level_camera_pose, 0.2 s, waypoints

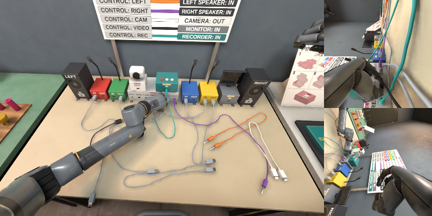R 408 206 401, 4 69 72, -91 -26 31, 8, tips 17 29 107, 25 64 108, 6 44 75, -13 41 66. L -9 563 525, 4 57 82, -94 30 -16, 7, tips 13 -27 123, 24 -57 125, 6 -44 64, -13 -42 57. Base. Head 0 50. Camera 601, 0 77 64, 100 0 0
R602552350504569572409474531008t500500500i500500500m500500500r500500500 L498641381504557582406530484007t500500500i500500500m500500500r500500500 B500500500 E500500

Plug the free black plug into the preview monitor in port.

R602552351504568573408474530009t500500501i500500501r500500499 L498641384504557582406530484000t506468488i497530483m500500499
